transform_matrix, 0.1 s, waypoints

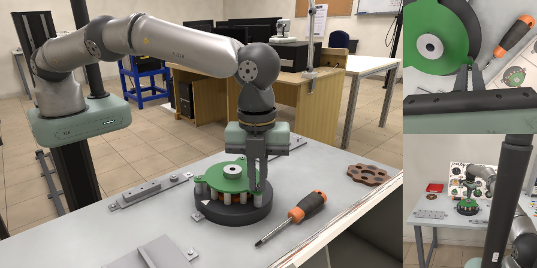R 748 215 83, 4 1 -100, 78 63 4, 8. Base. Camera 1055 -118 389, -76 51 -40, 58 81 -6
matrix: -0.630 0.775 0.042 0.748 0.776 0.631 0.008 0.215 -0.020 0.038 -0.999 0.083; gripper: 0.008
base: 0.000 0.000 0.000

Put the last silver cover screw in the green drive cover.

matrix: -0.620 0.783 0.042 0.748 0.784 0.620 0.011 0.215 -0.018 0.040 -0.999 0.079; gripper: 0.000
base: 0.001 0.000 0.000
